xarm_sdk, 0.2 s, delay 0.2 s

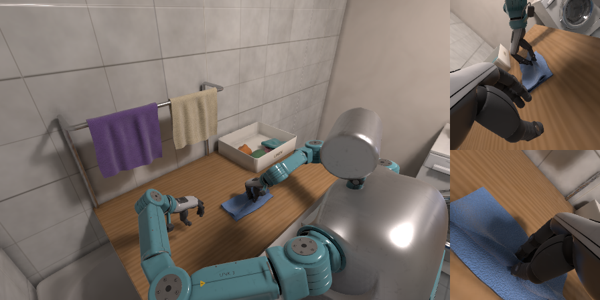R 506 -35 28, 0 0 -100, 100 0 0, 3, tips 14 34 125, 21 52 126, 4 51 126. L 530 267 103, 1 -23 -97, -3 97 -23, 36, tips 15 -21 124, 21 -72 125, 4 -72 125. Base. Camera 4 574 762, 64 -57 -51, -67 -74 -1
right.set_servo_cartesian([505.8, -34.9, 27.5, 179.8, 0.0, 89.9])
right.set_gripper_position(24)
right.move_thumb(14.2, 33.7, 125.1)
right.move_index(21.0, 51.5, 125.9)
right.move_middle(3.8, 51.3, 125.9)
left.set_servo_cartesian([530.3, 267.1, 102.8, -166.9, 0.1, -178.4])
left.set_gripper_position(321)
left.move_thumb(15.2, -20.9, 124.5)
left.move_index(20.9, -72.2, 125.1)
left.move_middle(3.7, -72.2, 125.3)
base.move(0.0, 0.0, 0.0)

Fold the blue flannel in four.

right.set_servo_cartesian([514.0, -35.3, 51.4, 183.9, 0.2, 89.9])
right.set_gripper_position(0)
right.move_thumb(15.5, 43.7, 122.3)
right.move_index(20.3, 43.8, 123.1)
right.move_middle(4.1, 47.6, 124.1)
left.set_servo_cartesian([530.2, 267.1, 102.8, -166.9, 0.1, -178.4])
left.set_gripper_position(325)
left.move_thumb(15.3, -20.1, 124.4)
left.move_index(21.4, -72.9, 124.9)
left.move_middle(3.7, -71.8, 125.1)
base.move(0.0, -0.2, 0.0)
